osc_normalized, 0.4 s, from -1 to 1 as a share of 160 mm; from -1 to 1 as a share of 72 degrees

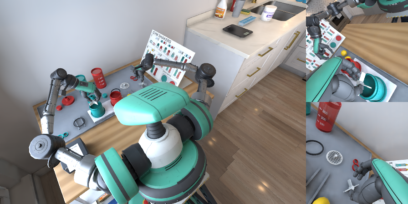R 601 -229 84, -1 0 -100, 100 -4 -1, 33, tips 15 23 124, 23 71 125, 6 71 126, -10 41 66, -21 39 60. L 568 110 126, 0 -1 -100, 41 91 0, 13, tips 15 -33 123, 23 -61 125, 6 -62 125, -10 -42 56, -22 -41 52. Base. Camera -116 193 786, 53 -39 -75, -61 -79 -2

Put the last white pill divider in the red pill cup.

[0.017, -0.159, -0.112, 0.001, 0.001, 0.018, 0.31, 0.000, 0.000, 0.000, 0.000, 0.000, 0.000, 0.000, 0.000, 0.000, 0.000, 0.000, 0.000, 0.000, 0.000, 0.000, 0.000, 0.000, 0.000, 0.000, 0.000, 0.000, 1.00, 0.000, 0.000, 0.000, 0.000, 0.000, 0.000, 0.000, 0.000, 0.000, 0.000, 0.000, 0.000, 0.000, 0.000, 0.000, 0.000, 0.000, 0.000]
